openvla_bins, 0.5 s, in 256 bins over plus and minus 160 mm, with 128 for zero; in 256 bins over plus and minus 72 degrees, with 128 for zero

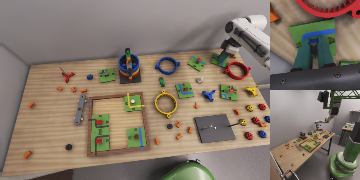R 497 -182 772, 0 42 91, -43 82 -38, 16. Base. Head -30 65. Camera 645, 0 -42 -91

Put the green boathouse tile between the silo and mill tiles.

111 119 80 128 127 126 25 128 128 128 128 128
